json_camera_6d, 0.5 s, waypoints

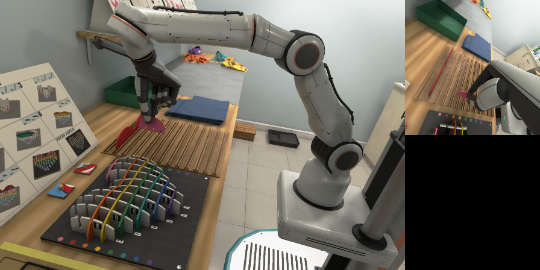R -162 -57 782, -14 92 37, 40 -29 87, 0, tips 21 56 176, 23 76 178, 9 65 90, -14 60 79, -31 60 73. Base. Camera 1302, 12 -88 -46
{"arm": {"position": [-0.162, -0.057, 0.782], "rotation": [-0.907, -0.266, 0.326, 0.398, -0.292, 0.870], "gripper": 0.000, "thumb": [0.021, 0.056, 0.176], "index": [0.023, 0.076, 0.178], "middle": [0.009, 0.065, 0.090], "ring": [-0.014, 0.060, 0.079], "little": [-0.031, 0.060, 0.073]}, "base": [0.000, 0.000, 0.000]}

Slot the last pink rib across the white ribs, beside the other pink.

{"arm": {"position": [-0.184, -0.031, 0.730], "rotation": [-0.991, -0.128, 0.029, 0.078, -0.396, 0.915], "gripper": 0.000, "thumb": [0.022, 0.067, 0.172], "index": [0.025, 0.063, 0.173], "middle": [0.009, 0.065, 0.089], "ring": [-0.015, 0.060, 0.080], "little": [-0.031, 0.060, 0.073]}, "base": [0.000, 0.000, 0.000]}
